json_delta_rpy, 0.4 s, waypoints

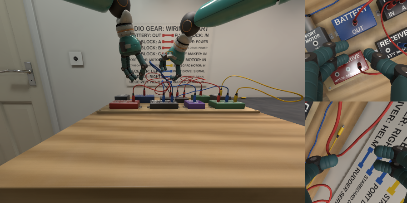R 759 -78 148, 66 24 -71, 50 56 66, 49, tips 0 -34 132, 12 32 132, -12 32 132. L 636 67 134, 29 -16 -94, -48 -88 0, 22, tips 0 20 146, 12 -19 147, -12 -18 147. Base. Head 0 13. Camera 191 0 125, 98 0 -22, 0 -100 0

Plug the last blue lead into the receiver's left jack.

{"right": {"position": {"x": -18.7, "y": -9.6, "z": 17.0}, "grip": 0.40, "thumb": {"thumb_x": 0.0, "thumb_y": 0.4, "thumb_z": -1.0}, "index": {"index_x": 0.0, "index_y": 0.7, "index_z": -0.1}, "middle": {"middle_x": 0.0, "middle_y": 0.8, "middle_z": 0.0}}, "left": {"position": {"x": -0.1, "y": -0.1, "z": 0.1}, "thumb": {"thumb_x": 0.0, "thumb_y": 0.1, "thumb_z": 0.0}, "index": {"index_x": 0.0, "index_y": 0.1, "index_z": 0.1}, "middle": {"middle_x": 0.0, "middle_y": -0.4, "middle_z": 0.1}}, "base": {"forward": 0.0, "left": 0.1, "turn_left": 0.0}}
